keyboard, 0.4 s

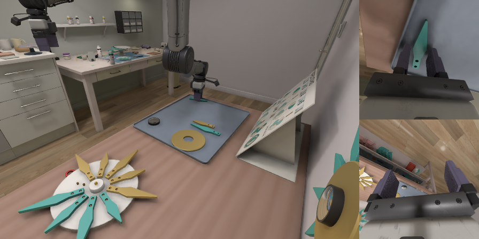R -576 132 831, 0 100 0, -23 0 97, 94. L 119 423 968, 0 100 0, -34 0 -94, 34. Base. Camera 451, 1 52 86, 100 -2 0

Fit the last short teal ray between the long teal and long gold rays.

L> f7
